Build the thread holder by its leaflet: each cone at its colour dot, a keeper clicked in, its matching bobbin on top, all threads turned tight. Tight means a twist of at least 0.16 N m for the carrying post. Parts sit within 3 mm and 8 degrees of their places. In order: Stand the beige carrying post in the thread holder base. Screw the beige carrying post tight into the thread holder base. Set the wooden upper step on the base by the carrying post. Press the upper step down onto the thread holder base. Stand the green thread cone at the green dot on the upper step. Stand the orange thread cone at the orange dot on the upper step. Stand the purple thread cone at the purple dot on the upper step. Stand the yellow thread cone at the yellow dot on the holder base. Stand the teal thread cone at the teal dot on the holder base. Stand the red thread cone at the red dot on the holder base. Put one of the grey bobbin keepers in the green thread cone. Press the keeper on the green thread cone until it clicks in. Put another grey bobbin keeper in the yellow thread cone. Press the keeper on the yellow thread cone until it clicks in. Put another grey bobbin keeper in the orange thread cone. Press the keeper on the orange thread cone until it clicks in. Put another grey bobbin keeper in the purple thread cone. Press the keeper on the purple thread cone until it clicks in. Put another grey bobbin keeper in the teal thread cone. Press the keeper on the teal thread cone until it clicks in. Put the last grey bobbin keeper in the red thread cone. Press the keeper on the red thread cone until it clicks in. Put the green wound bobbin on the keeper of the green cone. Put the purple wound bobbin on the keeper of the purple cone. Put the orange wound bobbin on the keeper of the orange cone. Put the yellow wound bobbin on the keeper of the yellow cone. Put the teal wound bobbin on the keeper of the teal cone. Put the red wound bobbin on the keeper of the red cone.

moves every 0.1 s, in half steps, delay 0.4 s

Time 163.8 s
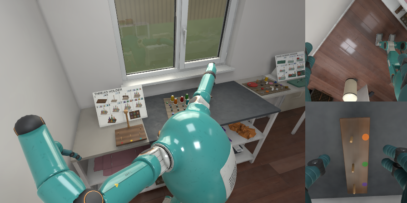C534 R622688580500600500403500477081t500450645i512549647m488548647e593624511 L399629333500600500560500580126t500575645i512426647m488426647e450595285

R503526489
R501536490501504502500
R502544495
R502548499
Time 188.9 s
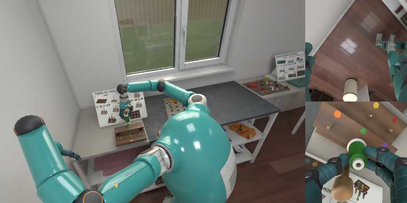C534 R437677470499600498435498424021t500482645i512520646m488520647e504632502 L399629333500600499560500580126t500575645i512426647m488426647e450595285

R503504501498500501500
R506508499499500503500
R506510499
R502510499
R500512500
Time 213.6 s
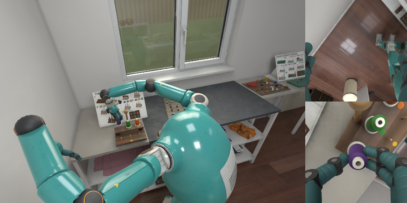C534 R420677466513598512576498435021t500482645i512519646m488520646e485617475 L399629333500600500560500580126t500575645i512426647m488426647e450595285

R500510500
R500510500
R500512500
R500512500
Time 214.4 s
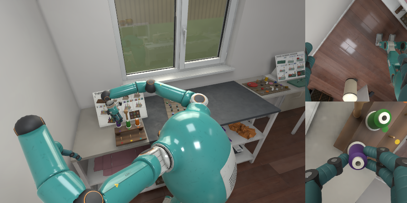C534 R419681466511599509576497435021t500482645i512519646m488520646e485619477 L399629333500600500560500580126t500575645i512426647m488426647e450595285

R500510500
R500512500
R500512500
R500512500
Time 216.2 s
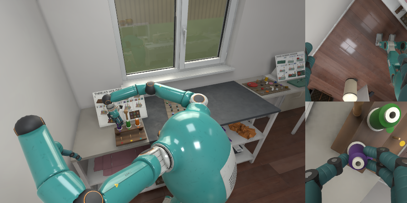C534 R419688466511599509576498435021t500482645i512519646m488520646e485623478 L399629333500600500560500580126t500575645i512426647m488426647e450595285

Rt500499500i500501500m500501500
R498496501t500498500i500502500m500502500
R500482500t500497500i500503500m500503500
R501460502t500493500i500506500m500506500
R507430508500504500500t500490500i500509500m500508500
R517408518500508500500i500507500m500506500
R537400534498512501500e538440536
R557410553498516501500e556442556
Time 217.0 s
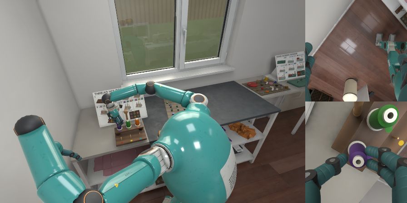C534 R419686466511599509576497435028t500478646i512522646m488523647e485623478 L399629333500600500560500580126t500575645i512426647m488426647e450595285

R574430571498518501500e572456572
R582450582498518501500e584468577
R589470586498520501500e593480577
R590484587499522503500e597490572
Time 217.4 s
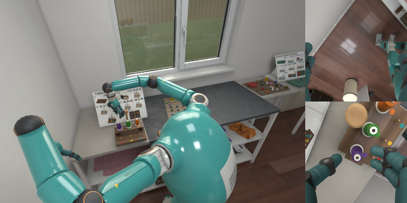C534 R425667471511599508571498430044t500469646i512530646m488530647e490613482 L399629333500600500560500580126t500575645i512426647m488426647e450595285

R592496588498524501500e601494563
R593504590498526501500
R592510591499526503500
R591518589499526503500
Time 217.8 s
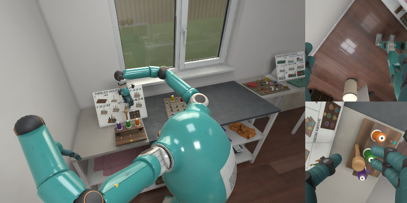C534 R443657489510599506560498420044t500469646i512530646m488530647e507605498 L399629333500600500560500580126t500575645i512426647m488426647e450595285

R591518589497526504500e597512531
R592522588499528503500e598506519
R591526587499528503500
R589528586499526503500
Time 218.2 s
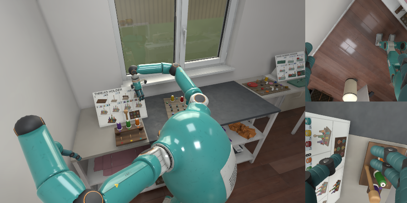C534 R463658508508600503544499410044t500469646i512530646m488530647e530605510 L399629333500600500560500580126t500575645i512426647m488426647e450594285

R590524587499526503500
R591530589501526502500
R590532587501524502500
R589534586502524503500e556506494
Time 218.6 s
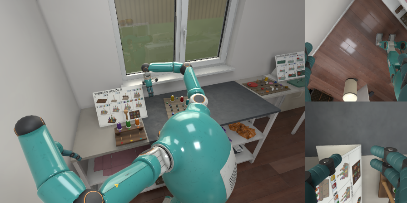C534 R483664527506600500525499403044t500469646i512530646m488530647e551608516 L399629333500600500560500580126t500575645i512426647m488426647e450595285

R589536586502522503500
R588538584502522503500
R587546582501520502500
R584548581501518502500
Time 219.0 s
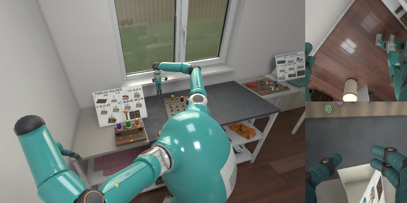C534 R502670546504600499506499400044t500469646i512530646m488530647e567612516 L399629333500600500560500580126t500575645i512426647m488426647e450595285

R579556577501514502500
R569560567501512502500
R548556545503508501500
R524546523503506501500
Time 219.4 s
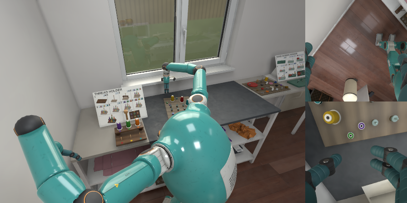C534 R521679564501600499490499400044t500469646i512530646m488530647e576614515 L399629333500600500560500580126t500575645i512426647m488426647e450595285

R509528509
hold
hold
hold
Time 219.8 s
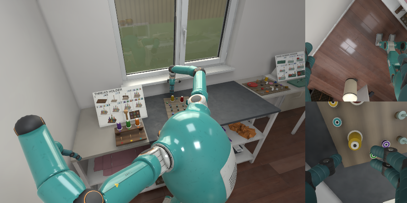C534 R533690576500600499483499401044t500469646i512530646m488530647e576619516 L399629333500600500560500580126t500575645i512426647m488426647e450595285

R499514498
R501528497
R501538497e494506501
R502540499e489508504
R500538500e490508503
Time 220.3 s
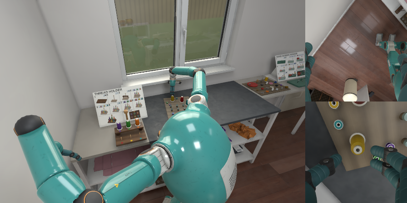C534 R535693577500600500482500402044t500469646i512530646m488530647e576620516 L399629333500600500560500580126t500575645i512426647m488426647e450595285

R500532500
R500514500500500500500
hold
hold
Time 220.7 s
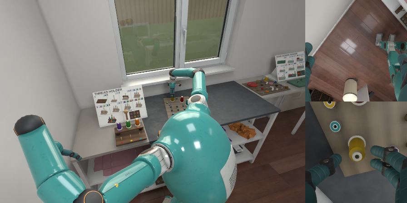C534 R535700576500600500482500402044t500469646i512530646m488530647e575622517 L399629333500600500560500580126t500575645i512426647m488426647e450594285

R500500500
Rt500505500i500496500m500496500
Rm500495500
Rt500506500i500496500m500495500
Rt500506500i500496500m500495500
Rt500506500i500496500m500495500
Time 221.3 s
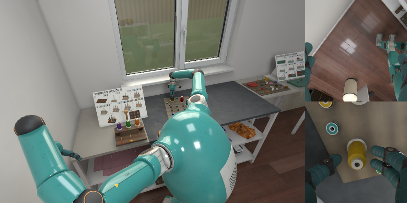C534 R535705576500600500482500402044t500469646i512530646m488530647e574623517 L399629333500600500560500580126t500575645i512426647m488426647e450595285

Rt500506500i500496500m500495500
Rt500506500i500496501m500495500
Rt500503500i500496501m500495500
Rt500500499i500495500m500500499
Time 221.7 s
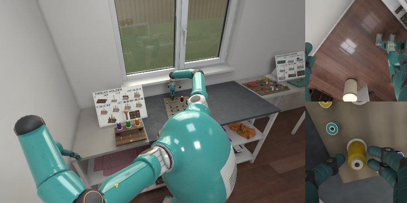C534 R535705576500600500482500402034t500475646i512526646m488525647e574623517 L399629333500600500560500580126t500575645i512426647m488426647e450595285

Rt500506498i500497499m500497499
Rt500513495i500494497m500492497
Rt500517494i500491497m500489497
R499496498500498500500t500512495i500492497m500490497
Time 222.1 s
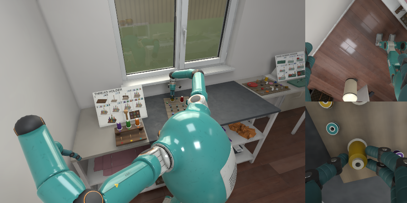C534 R535705576500600500482500402024t500480646i512521647m488521647e574623517 L399629333500600500560500580126t500575645i512426647m488426647e450595285

R494478494t500511496
R486458483500494500500
R466444455500488500500i500491497
R446440427500480500500
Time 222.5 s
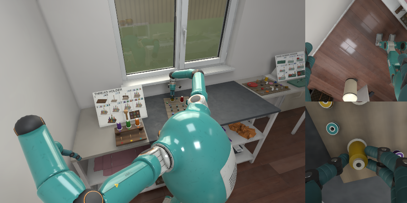C534 R535705576500600500482500402022t500482645i512521647m488520647e574623517 L399629333500600500560500580126t500575645i512426647m488426647e450595285

R433442412500474500500
R427450406499470498500t500513495i500489497m500488496
R425454402497466499500t500515494i500488496m500486496
R425458402497462499500t500516494
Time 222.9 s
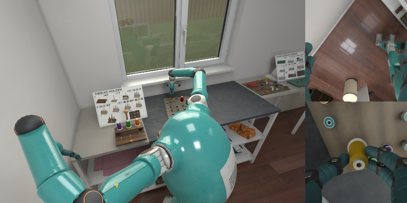C534 R533699573500600500485500401021t500482645i512521646m488521647e577619516 L399629333500600500560500580126t500575645i512426647m488426647e450595285

R425460402498458501500e474484503
R424462400498456501500
R423462399497454499500
R423464399497452499500
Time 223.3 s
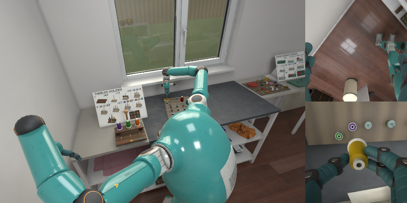C534 R516686551501600500509500400021t500482645i512520646m488520646e579615514 L399629333500600500560500580126t500575645i512426647m488426647e450595285

R424466400497452499500
R423466399498450501500e429482503
R423468399498450501500e419480499
R421470400500450500500e410484495
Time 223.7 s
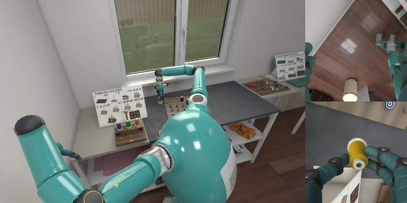C534 R500677530501600500540500409021t500483645i512520646m488520647e572613516 L399629333500600499560500580126t500575645i512426647m488426647e450595285

R423476399499450498500e403488490
R422476397497452499500e399488483
R421484395498454501500e397490475
R421494395500456500500e395494467
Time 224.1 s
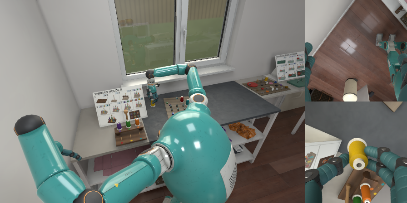C534 R483670508501600500571499429021t500483645i512520646m488520647e557609516 L399629333500600500560500580126t500575645i512426647m488426647e450594285

R422502397500458500500e392498457
R421514400498460501500e396508453
R426538404498462501500e398522449
R433560412500466500500e408536450
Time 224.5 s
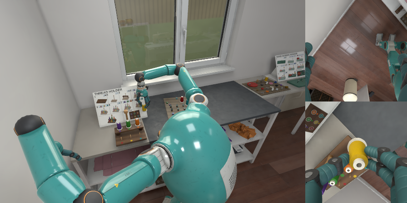C534 R466665486502600500591498459021t500483645i512520646m488520647e535607513 L399629333500600499560500580126t500575645i512426647m488426647e450595285

R448582431500472500500e429542459
R465594453498478501500
R482584476499484503500
R494562490499490503500
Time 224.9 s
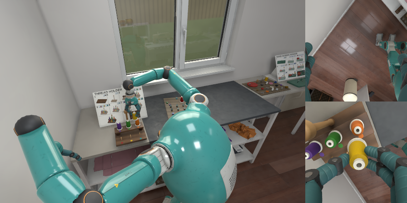C534 R449669464503600500599497489021t500483645i512520646m488520647e512609502 L399629333500600499560500580126t500575645i512426647m488426647e450595285

R499532498
hold
R500500500500500500500
hold
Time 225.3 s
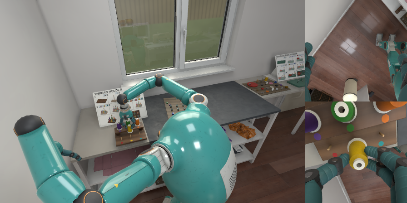C534 R441687453503600500600497506021t500483645i512520646m488520647e499619495 L399629333500600500560500580126t500575645i512426647m488426647e450595285

hold
R498504501497500499500
R497508502
R497512502497500499500
R498512501
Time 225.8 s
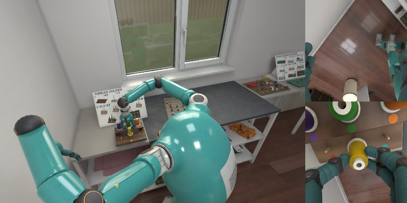C534 R441691452502600500600497508021t500483645i512520646m488520647e499621496 L399629333500600500560500580126t500575645i512426647m488426647e450595285

R500512500
R502510499
R500510500
R500512500
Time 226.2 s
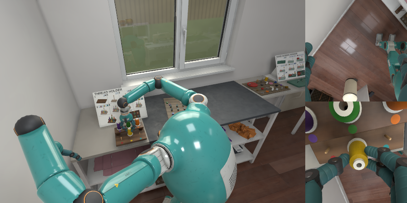C534 R440693453503600499600497508021t500483645i512520646m488520647e499622496 L399629333500600500560500580126t500575645i512426647m488426647e450595285

R500512500
R500512500t500515495i500488496m500485495
R500510500
R500510500
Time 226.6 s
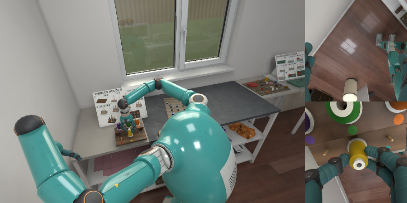C534 R440695453503600498600497508021t500483645i512520646m488520647e499624496 L399629333500600500560500580126t500575645i512426647m488426647e450595285

R500512500
R500512500e499500498
R501512502
R501508502
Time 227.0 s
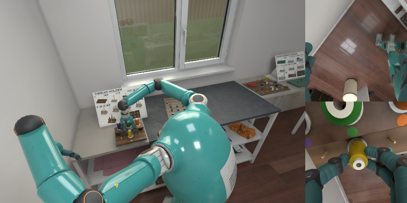C534 R440697453503600498600497508021t500482646i512520646m488520647e498625496 L399629333500600500560500580126t500575645i512426647m488426647e450595285

R500510500
R500506500
R500506500
R500506500
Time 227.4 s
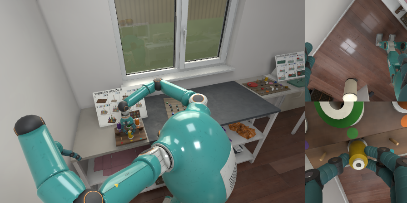C534 R440700453503600498600497508021t500482646i512520646m488520647e498626496 L399629333500600500560500580126t500575645i512426647m488426647e450594285

R500508500
R500500500
hold
hold
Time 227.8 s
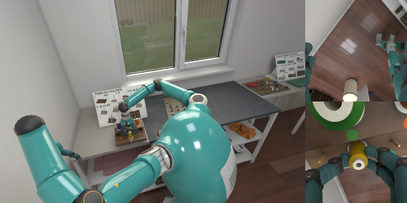C534 R440701453503600498600497508021t500482646i512520646m488520647e498627496 L399629333500600500560500580126t500575645i512426647m488426647e450595285

hold
hold
hold
Rt500508497i500493498m500492498
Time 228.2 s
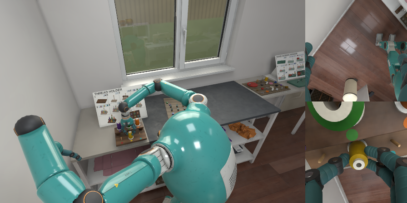C534 R440701453503600498600497508021t500482646i512520646m488520647e498627496 L399629333500600500560500580126t500575645i512426647m488426647e450595285

R500502500t500501500i500499500m500499500
Rt500499500i500501500m500501500
R500496500t500498500i500503500m500502500
R500482500t500496500i500504500m500503500
R501462502500502500500t500491500i500507500m500507500
R510434510500506500500t500489500i500508500m500508500
R526416522500512500500t500492499i500505500m500506499
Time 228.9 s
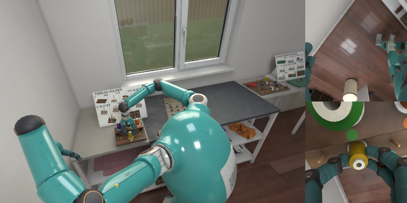C534 R441701453503600498600497508024t500481646i512522647m488522647e498627496 L399629333500600500560500580126t500575645i512426647m488426647e450595285

R550416541500518500500i500502500e557446537
R573430558500522500500m500501500e580452549
R587448571500526500500e599462555
R593464577499528498500e606474551
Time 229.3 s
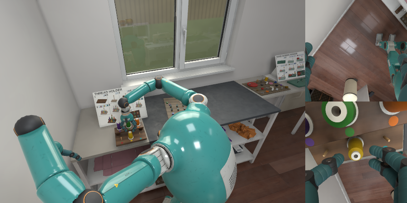C534 R442691454503600498600497505041t500471646i512529647m488529647e500623497 L399629333500600500560500580126t500575645i512426647m488426647e450595285

R596478577499532498500e615482546
R597488576501534497500
R598494578502536499500
R596498579502536499500
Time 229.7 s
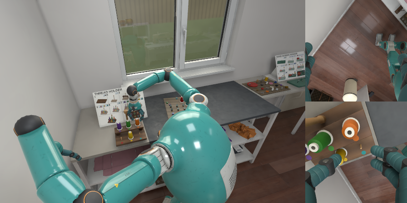C534 R458677467501600498599498488045t500469645i512530647m488531647e516613507 L399629333500600500560500580126t500575645i512426647m488426647e450594285

R596502579502538499500
R598504578499540498500e621496495
R598506578500540500500
R596510579502540499500
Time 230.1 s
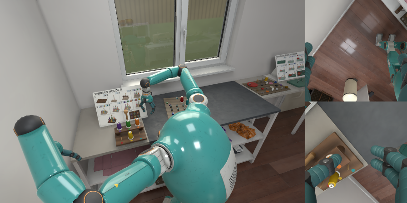C534 R479674484501600498593499463045t500469645i512530647m488530647e542611516 L399629333500600500560500580126t500575645i512426647m488426647e450595285

R596514579501540497500
R596514577502540499500
R597514576502540499500
R598514578502540499500
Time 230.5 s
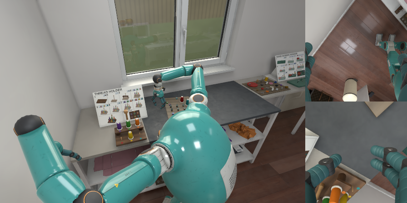C534 R500675501500600498578499437045t500469645i512530647m488530647e570610515 L399629333500600500560500580126t500575645i512426647m488426647e450594285

R596514579502538499500
R596516579502536499500e557504462
R596518577502534499500
R596520577502532499500
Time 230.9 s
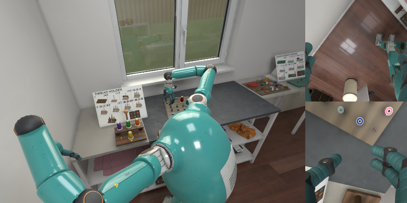C534 R521678518500600498555499417045t500469645i512530647m488530647e592611508 L399629333500600500560500580126t500575645i512426647m488426647e450594285

R597522576502528499500
R595524576502526499500
R591530573502524499500
R583534566502518499500
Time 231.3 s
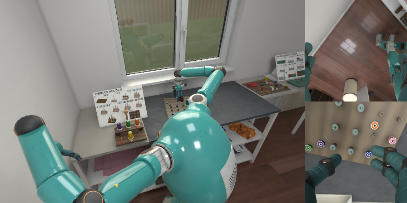C534 R542682535500600499531499405045t500469645i512530647m488530647e605612499 L399629333500600500560500580126t500575645i512426647m488426647e450594285

R559534549502512499500
R535532531502508499500
R516520512
R504506503
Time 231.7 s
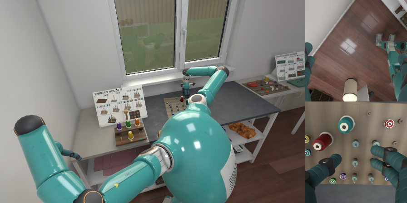C534 R562688551500600499513499401045t500469645i512530647m488530647e609611496 L399629333500600500560500580126t500575645i512426647m488426647e450594285

hold
hold
R499514498
R501528497
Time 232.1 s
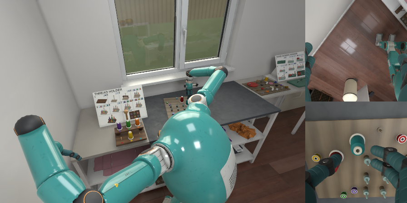C534 R569693556500600500508500400045t500469645i512530647m488530647e608611497 L399629333500600500560500580126t500575645i512426647m488426647e450594285

R501538497
R500540500
R500538500
R500530500
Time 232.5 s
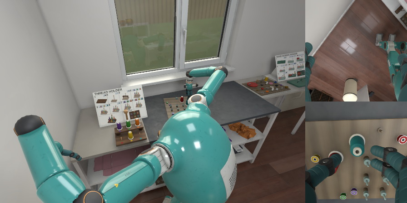C534 R569695556500600500508500400045t500469645i512530647m488530647e607611497 L399629333500600500560500580126t500575645i512426647m488426647e450594285

R500516500
R500504500
hold
hold
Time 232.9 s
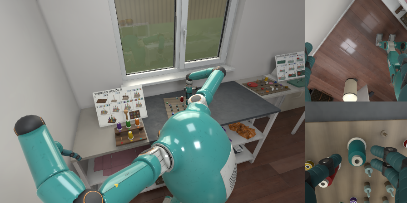C534 R569703556500600500508500400045t500469645i512530647m488530647e605612499 L399629333500600500560500580126t500575645i512426647m488426647e450594285

Rt500504500i500495500m500495500
Rt500505500m500494500
Ri500495500m500494500
Rt500505500i500495500m500494500
Rt500505500i500495500m500494500
Rt500505500i500495500m500494500
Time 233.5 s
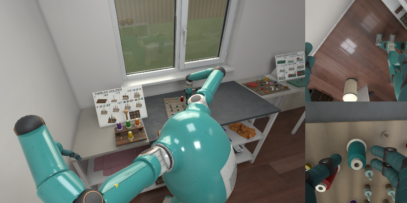C534 R569705556500600500508500400043t500469645i512529647m488529647e605612500 L399629333500600500560500580126t500575645i512426647m488426647e450594285

Rt500505500i500495500m500494500
Rt500505500i500495500m500494500
Rt500499500i500495500m500499499
Rt500504499i500497499m500495498
